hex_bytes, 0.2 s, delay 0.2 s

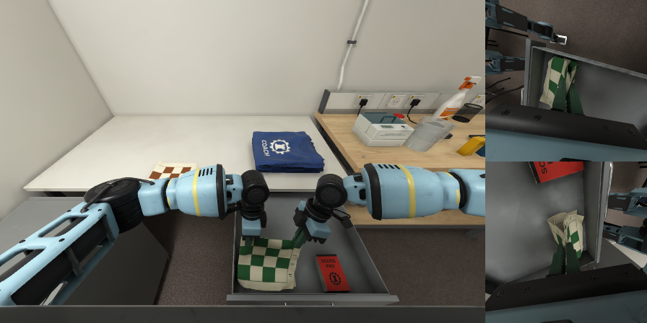R 171 527 207, -28 92 -26, 2 -27 -96, 5. L 18 529 213, -5 96 -26, 0 26 97, 4. Base. Head 0 42. Camera 1417, 0 67 74, 100 0 0

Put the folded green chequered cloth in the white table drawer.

7FF7EF8037F7800804FBB80080E808800800800F68800800800800800
